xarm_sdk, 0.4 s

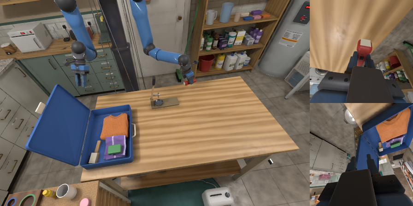R 428 -220 264, 51 -21 -84, 37 93 -1, 33. L 352 535 85, -7 34 -94, -98 -22 -1, 25. Base. Camera 1174 212 837, -66 2 -75, 13 99 -8
right.set_servo_cartesian([427.7, -219.9, 264.2, -179.6, 33.1, 158.4])
right.set_gripper_position(299)
left.set_servo_cartesian([352.1, 535.1, 84.9, -179.6, 20.1, -77.4])
left.set_gripper_position(228)
base.move(0.0, 0.0, 0.0)

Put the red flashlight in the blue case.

right.set_servo_cartesian([427.8, -220.0, 264.1, -179.7, 33.1, 158.4])
left.set_servo_cartesian([338.2, 495.2, 129.7, -179.9, 21.3, -88.0])
left.set_gripper_position(177)
